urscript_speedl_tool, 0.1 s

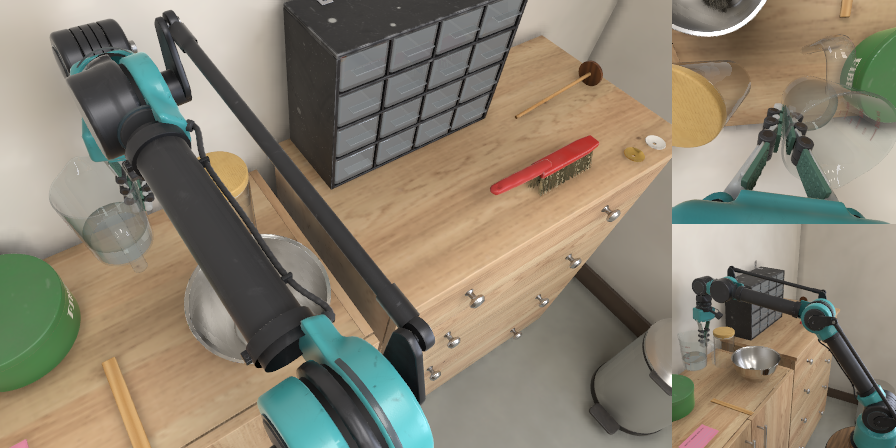R -285 620 495, -7 100 -3, -95 -7 -29, 5. Camera 785, 3 81 59, 100 -4 0

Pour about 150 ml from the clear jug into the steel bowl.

speedl(in_tool([0.127, -0.045, -0.109, 0.04, 0.11, 0.66]), a=5)
rq_move(255)
